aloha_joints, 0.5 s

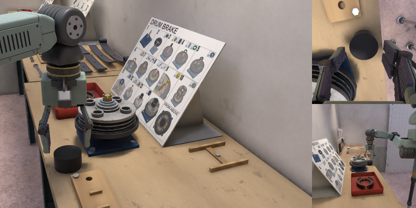R joints 82 103 -70 132 -66 96 133, 546 -72 65, 0 0 -100, -98 -19 0, 70. Torso joints 567. Base. Camera 672 -670 410, 9 92 -39, 100 -7 7
[1.431, 1.806, -1.216, 2.299, -1.156, 1.668, 2.314, 0.58, 0.567, 0.000, 0.000, 0.000]

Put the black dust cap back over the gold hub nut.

[1.437, 1.794, -1.242, 2.313, -1.183, 1.650, 2.321, 0.58, 0.567, 0.000, 0.000, 0.000]
